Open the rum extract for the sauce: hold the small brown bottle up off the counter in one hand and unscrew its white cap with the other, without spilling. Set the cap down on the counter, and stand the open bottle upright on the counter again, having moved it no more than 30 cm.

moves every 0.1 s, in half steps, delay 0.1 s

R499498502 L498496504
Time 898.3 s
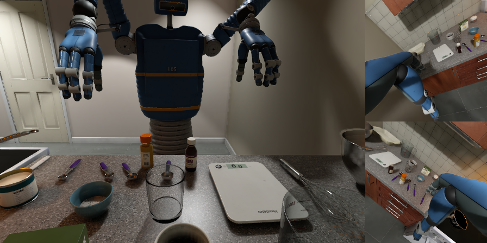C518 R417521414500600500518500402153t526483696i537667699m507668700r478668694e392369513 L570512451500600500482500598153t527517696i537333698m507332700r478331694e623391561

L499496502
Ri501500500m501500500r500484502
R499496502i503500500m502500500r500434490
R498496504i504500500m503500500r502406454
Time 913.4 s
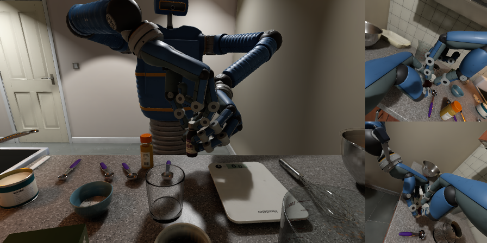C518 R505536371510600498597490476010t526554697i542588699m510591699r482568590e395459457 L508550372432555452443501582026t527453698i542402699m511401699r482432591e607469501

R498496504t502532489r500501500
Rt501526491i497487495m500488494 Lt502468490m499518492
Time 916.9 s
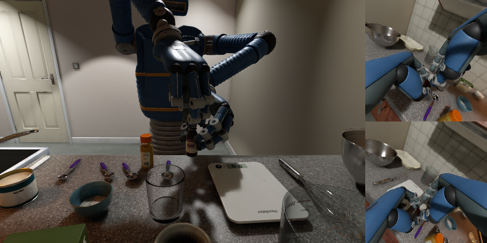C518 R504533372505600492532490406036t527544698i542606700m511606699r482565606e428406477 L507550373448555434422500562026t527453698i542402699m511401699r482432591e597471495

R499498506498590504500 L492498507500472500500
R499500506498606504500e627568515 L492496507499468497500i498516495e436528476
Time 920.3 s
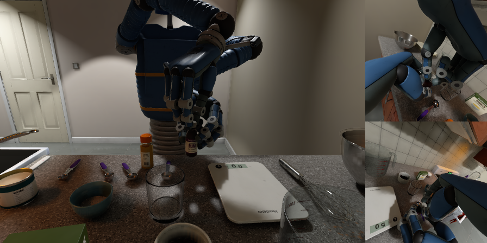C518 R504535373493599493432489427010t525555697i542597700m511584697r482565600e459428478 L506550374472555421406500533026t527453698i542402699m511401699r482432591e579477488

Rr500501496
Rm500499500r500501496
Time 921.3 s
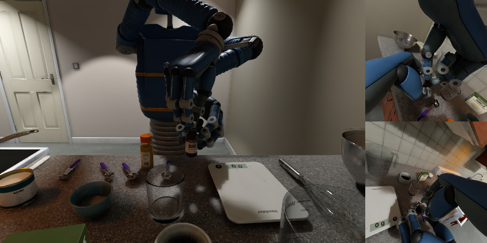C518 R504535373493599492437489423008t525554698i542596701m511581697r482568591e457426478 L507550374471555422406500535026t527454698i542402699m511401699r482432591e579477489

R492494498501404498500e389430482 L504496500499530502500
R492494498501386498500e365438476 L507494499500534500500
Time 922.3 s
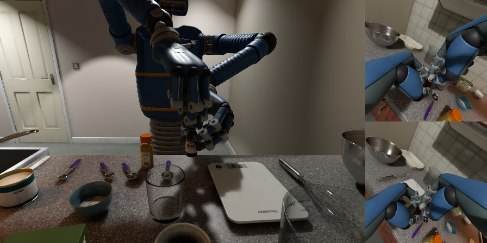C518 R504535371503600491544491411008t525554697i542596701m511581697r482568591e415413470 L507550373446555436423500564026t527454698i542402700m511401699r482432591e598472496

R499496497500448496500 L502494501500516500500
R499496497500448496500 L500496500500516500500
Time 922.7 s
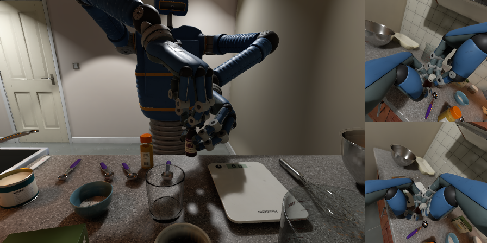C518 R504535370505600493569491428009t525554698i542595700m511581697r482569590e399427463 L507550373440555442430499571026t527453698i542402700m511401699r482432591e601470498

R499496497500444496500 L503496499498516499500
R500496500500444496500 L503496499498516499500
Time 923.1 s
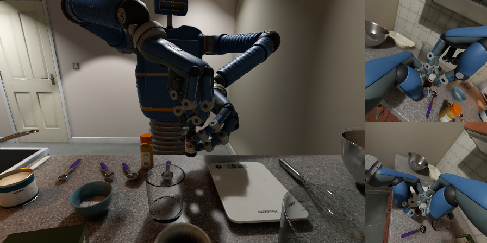C518 R504535370507600495587491451009t525554698i542595700m511581697r482569590e392445459 L507550373436555447436500577026t527454698i542402700m510402699r482432591e604470499

R504494502500446496500 L504496500500516500500
R503492504
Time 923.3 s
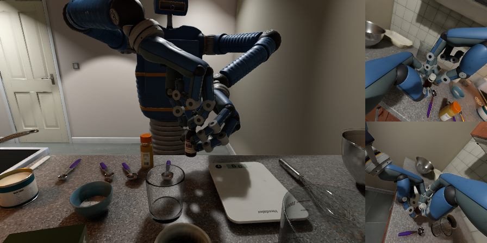C518 R504534369508600496594491467009t525554698i542595700m511581697r482569590e393453458 L507550372433555451441500581026t527454698i542402700m510402699r482432591e605469500

R502490505
R499486506t505510497e535524494
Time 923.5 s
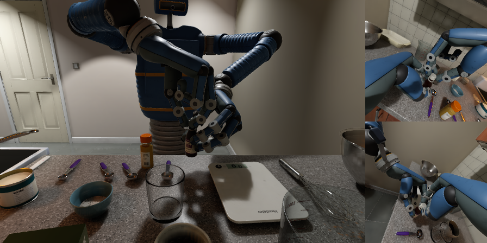C518 R505534369510599497597490476008t525554698i542595701m511581697r482569590e396458457 L507550372431555453443500582026t527454698i542402700m510402699r482432591e606469501

R499484506
hold
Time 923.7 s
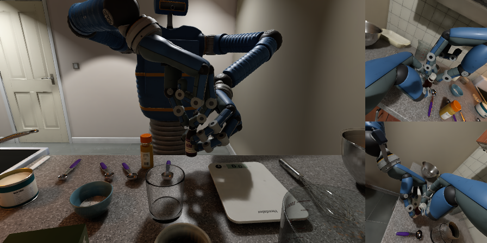C518 R505533370510599497597489477009t526554698i542595701m511581697r482569590e397458457 L507550373431555453443500582026t527454698i542402700m510402699r482432591e607469501

hold
L499496502
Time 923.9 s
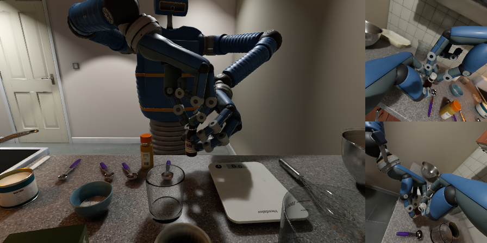C518 R505533370510599498597489477009t527554698i542595701m511581697r482569590e396459457 L507550373431555453443500582026t527454698i542402700m510402699r482432591e607469501

hold
hold
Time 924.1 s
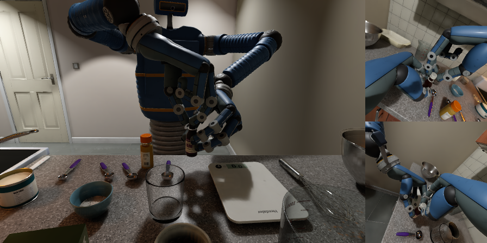C518 R505533370510599498597489477009t527554698i542595701m511581697r482569590e397459457 L507550373431555452443500582026t527454698i542402700m510402699r482432591e607469501

R498496504
hold
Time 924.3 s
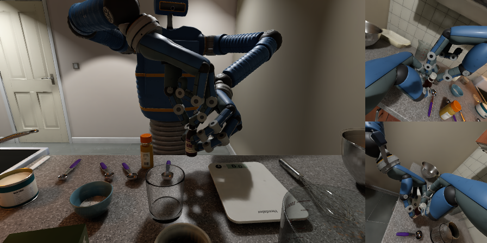C518 R505533370510599498597489477009t527554698i542596701m511581697r482569590e397459457 L507550373431555452443500582026t527454698i542402700m510402699r482432591e607469501

L500496504
hold
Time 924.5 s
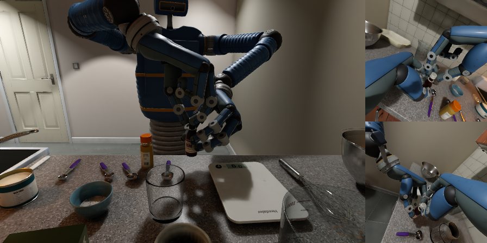C518 R505533370510599498597489477009t527554698i542596701m511581697r482569590e397459457 L507550373431555453443500582026t527454698i542402700m510402699r482432591e607469501

hold
R500496504
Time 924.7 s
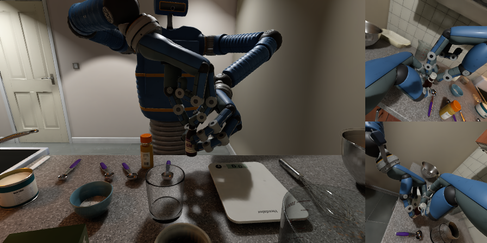C518 R505533369510599498597489477009t527554698i542596701m511581697r482569590e397459457 L507550373431555453443500582026t527454698i542402700m510402699r482432591e607469501

hold
hold
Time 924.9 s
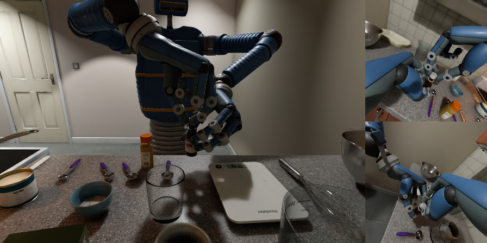C518 R505533370510599498597489477009t527554698i542596701m511581697r482569590e397459457 L507550373431555453443500582026t527454698i542402700m510402699r482432591e607469501

R500490504
R498482504
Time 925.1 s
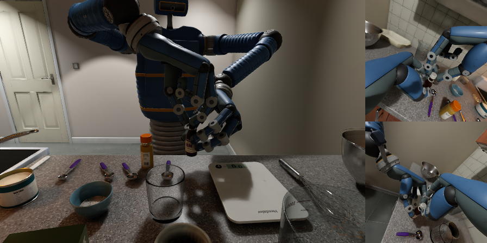C518 R505533370510599498597489477009t527554698i542596701m511581697r482569590e397459457 L507550373431555453443500582026t527454698i542402700m510402699r482432591e607469501

R498472504
R495464504
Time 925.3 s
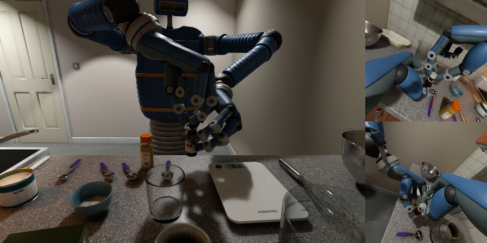C518 R505532369510599498597489477009t527554698i542596701m511581697r482569590e397459457 L507550373431555453443500582026t527454698i542402700m510402699r482432591e607469501

R476464503500502500500
R450470500502506501500
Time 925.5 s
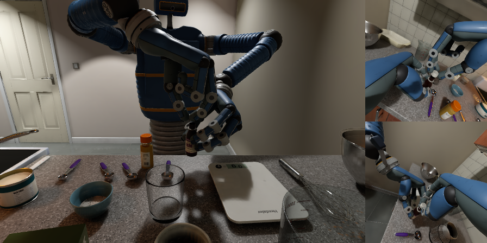C518 R505529369510599497597489477009t527554698i542596701m511581697r482569590e396457457 L507550373431555453443500582026t527454698i542402700m510402699r482432591e607469501

R413484496503520504500
R384496491504534505500e419482515 L497498505500498500500
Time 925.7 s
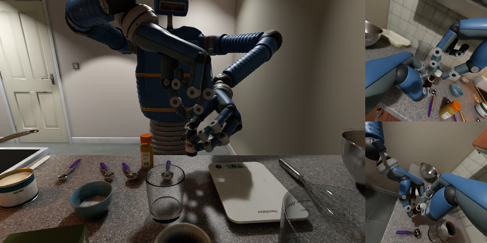C518 R501527369510599497596490475009t527554698i542596701m511581697r482569590e394456457 L508550373431555453443500582026t527454698i542402700m510402699r482432591e607469501

R364510489504546505500e400480520 L497496510500496500500
R357520490504552505500 L496492511498494499500t502468490i497516494m500518492
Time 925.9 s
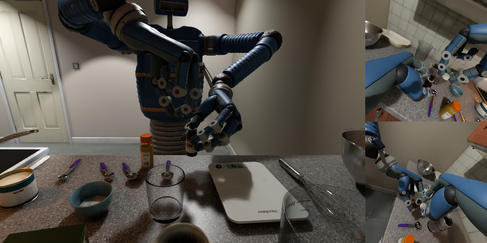C518 R493528368508600497594492467009t527554698i542596701m511581697r482569590e388453459 L507550373431555452443500582026t527454698i542402700m510402699r482432591e607469501

R356526492505552503500 L497488514499492497500
R359532491504552505500 L498484512499492497500
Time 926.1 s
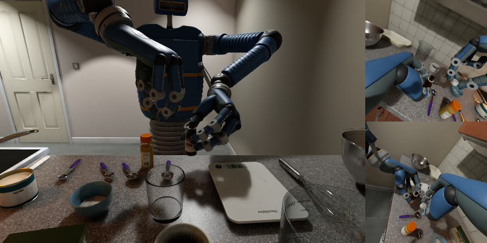C518 R482529367507600497588493454009t527554698i542596701m511581697r482569590e378450461 L507550374432555451441500581026t527454698i542402699m511402699r482432591e607469501

R362536490504552505500e435474526 L498482512499492497500
R363542491505552507500e451474523 L496480511500492500500
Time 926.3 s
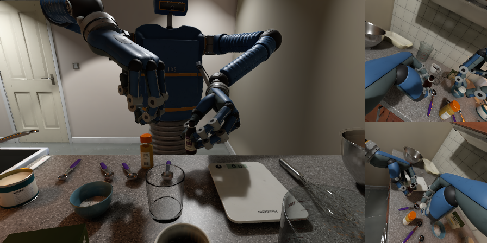C518 R471532366506600498581494442009t527554698i542596701m511581697r482569590e370447464 L507549374434555449440501580026t527454698i542402699m511402699r482432591e607468501

R368552491505552507500e462478520 L498480512500490500500
R370558492505552507500e475476516 L497480514500490500500
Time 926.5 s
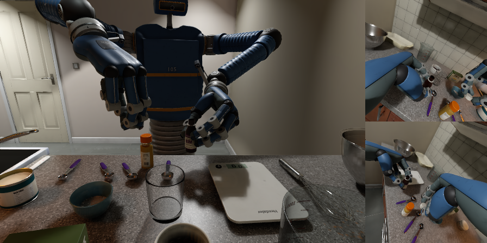C518 R460535365505600498572495431009t527554698i542596701m511581697r482569590e364443466 L507547375435556448438501578026t527454698i542402699m511402699r482432591e606467500

R376568493505552507500e488482509 L496482516498490499500
R381576492505550507500e500486504 L497486514498490499500
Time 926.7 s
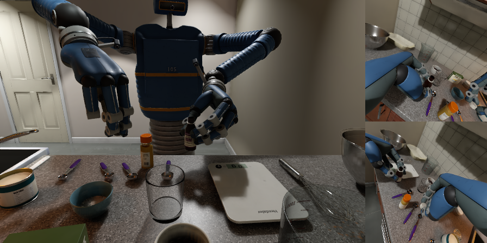C518 R453539364504600499565497424009t527554698i542596701m511581697r482569590e360441469 L507546376436556446436501577026t527454698i542402699m511402699r482432591e606467500

R398582494503542506500e507504495 L498494512498490499500
R413586496503530506500e508526489 L499502511498490499500
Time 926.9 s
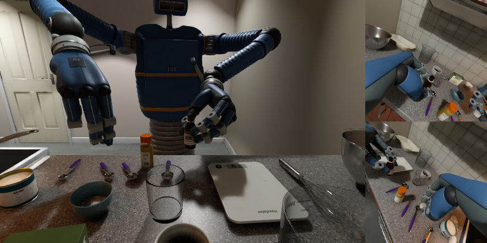C518 R441546363502600500551499414009t527554698i542596701m511581697r482569590e358438470 L506545377439556444433502575026t527454698i542402699m511402699r482432591e605466500

R435586498 L500510509499492497500
R453582499500508504500 L499514506500492500500
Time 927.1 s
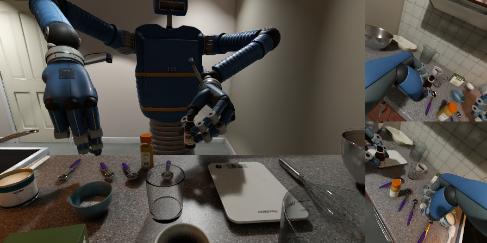C518 R434553362501600501544500410009t527554698i542596701m511581697r482569590e357438470 L506546377440556442431502573026t527454698i542402699m511402699r482432591e604467499

R470574502 L500514504500492500500
R482564504 L500512504500492500500
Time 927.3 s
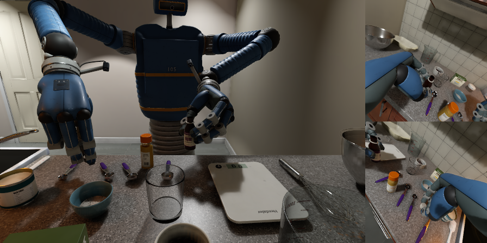C518 R431560362501600502542501409009t527554698i542596701m511581697r482569590e357441470 L506547377442556441430503571026t527454698i542402699m511402699r482432591e603467498

R491548504 L500508504
R497536505t502510497 L500506504e482518490
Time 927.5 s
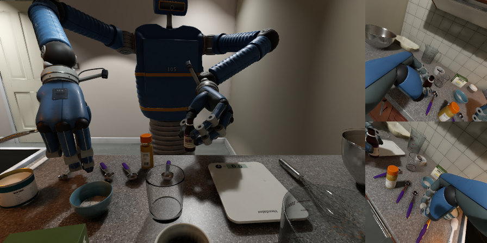C518 R429565362500600501542501409009t527554698i542596701m511581697r482569590e357443469 L506548377443556440428502570026t527454698i542402699m511402699r482432591e602468498

R500520504 L503502504500498500500e487518495
Re511530488 L503500504
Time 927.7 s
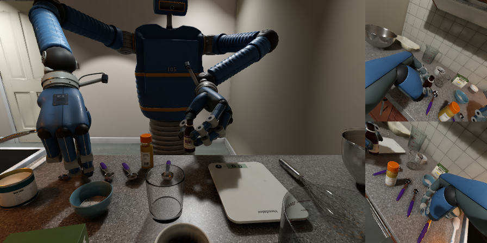C518 R429568362500600501542501409009t527554698i542595701m511581697r482569590e358445469 L506549377444556439428503569026t527454698i542402699m511402699r482432591e601469497

hold
hold
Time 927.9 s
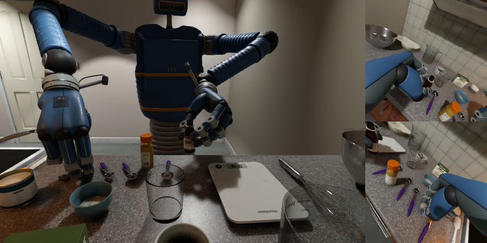C518 R429568362500600501542501409009t526554697i542595701m511581697r482569590e358445468 L506549377444556439428503569026t527454698i542402699m511402699r482432591e601470498

hold
hold
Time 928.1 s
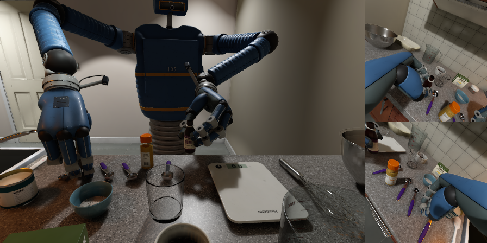C518 R429569362500600501542501409009t526554697i542595700m511581697r482569590e358446468 L506549377444556439428502569026t527454698i542402699m511402699r482432591e601470498

hold
hold
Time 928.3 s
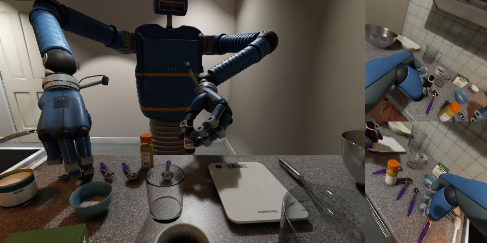C518 R429569362500600501542501409009t526554697i542595701m511581697r482569590e358446468 L506549377444556439428503569026t527454698i542402699m511402699r482432591e601470498

L504496502
L505496503
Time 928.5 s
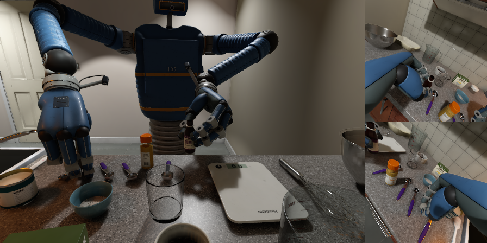C518 R429569362500600501542501409009t526554697i542595701m511581697r482569590e358446468 L506549377444556439428503569026t527454698i542402699m511402699r482432591e602470498

hold
hold
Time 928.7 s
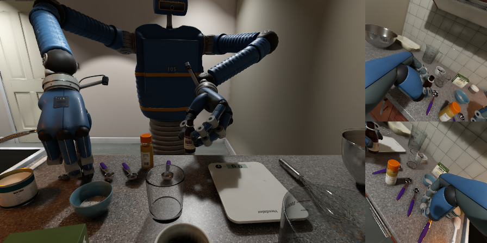C518 R429569362500600501542501409009t526554697i542595701m511581697r482569590e358446468 L506549377444556439428503569026t527454698i542402699m511402699r482432591e602470498

hold
hold
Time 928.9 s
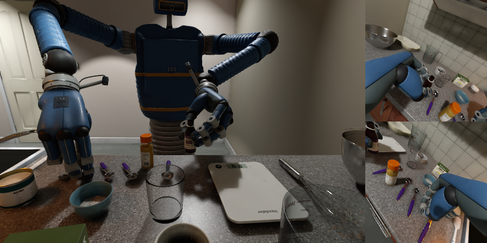C518 R429569362500600501542501409009t526554697i542595701m511581697r482569590e358446468 L506549377444556439428503569026t527454698i542402699m511402699r482432591e602470498

Rt502505499i499495498 L501502503
Rt500501500i500499500 L499510502
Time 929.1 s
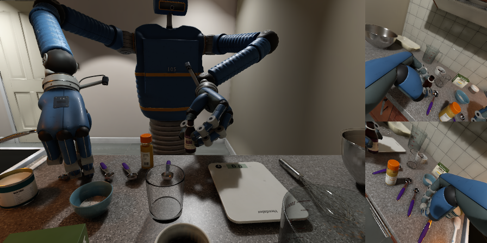C518 R429569362500600501542501409009t526554697i542595701m511581697r482569590e358446468 L506549377444556439428503569026t527454698i542402699m511402699r482432591e602470498

Rt500498500i500502500m500502500 L498522499
Rt500497500i500503500m500503500 L498532499
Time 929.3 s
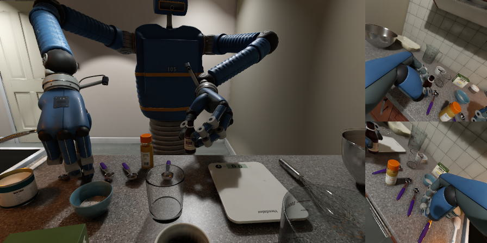C518 R429569362500600501542501409010t526553698i542596701m511581697r482569590e358446468 L506550377444556439428503569026t527454698i542402699m511402699r482432591e602471498

Rt500496500i500504500m500505500 L498538499
Rt501492500i500507500m500513501r500498504 L498540499
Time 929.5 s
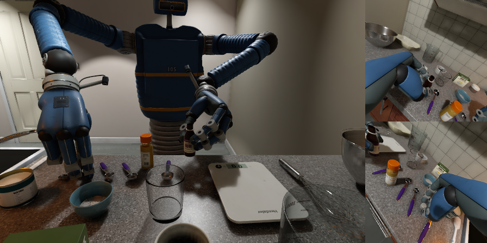C518 R429569362500600501542501409014t526551698i542598700m511583697r482569590e358446468 L506553377444556439428503569026t527454698i542402699m511402699r482432591e601472497

Rt501491500i500511499m500520502r500498508 L498536499
Rt501495500i500511499m500518502r500498508 L497532501
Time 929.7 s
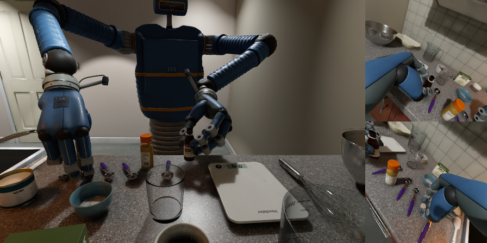C518 R429569362500600501542501409024t526547698i542601700m511591697r482568592e358446468 L506556376444556439428502569026t527454698i542402699m511402699r482432591e600474497

Rt500499500i500505499r500499509 L499528502
Ri500499500m500504501r500498508 L501522503
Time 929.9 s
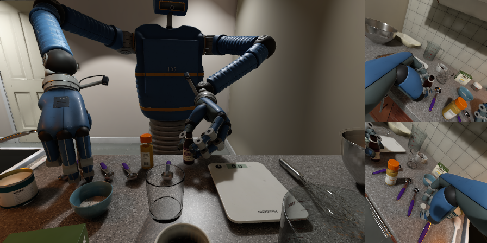C518 R429569362500600501542501409037t527543698i542609699m511603699r482567598e358446468 L505559376444556439428502569026t527454698i542402699m511402699r482432591e599476497

Rr500498507 L503516504
Ri500497500 L503512504
